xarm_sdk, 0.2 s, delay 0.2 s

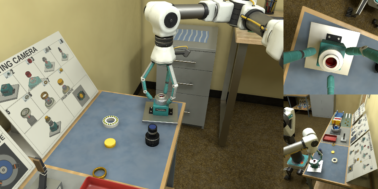R 449 -309 80, 0 0 -100, 18 98 0, 66, tips 0 -40 199, 34 20 199, -34 20 199. Base. Camera 319 485 582, 21 -82 -52, -97 -25 0
arm.set_servo_cartesian([448.7, -308.7, 80.1, 179.8, 0.0, 169.4])
arm.set_gripper_position(322)
arm.move_thumb(0.0, -39.6, 198.8)
arm.move_index(34.1, 20.0, 199.4)
arm.move_middle(-34.2, 19.6, 199.0)
base.move(0.0, 0.0, 0.0)

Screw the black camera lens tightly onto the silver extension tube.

arm.set_servo_cartesian([448.6, -285.8, 115.7, 179.6, 0.4, 214.5])
arm.set_gripper_position(328)
arm.move_thumb(0.0, -40.1, 198.8)
arm.move_index(34.6, 20.4, 199.4)
arm.move_middle(-34.9, 19.8, 199.1)
